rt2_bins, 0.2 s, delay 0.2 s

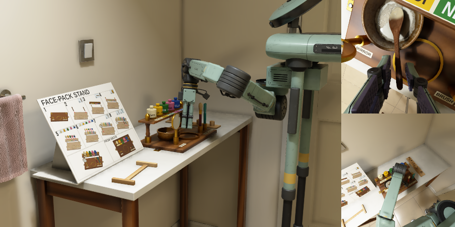R 544 137 880, -1 21 -98, 40 -90 -19, 24. Base. Camera -208 1742 1324, 45 -87 -22, -89 -46 0

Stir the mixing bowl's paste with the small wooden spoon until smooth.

0 127 127 127 141 117 123 204 128 128 128
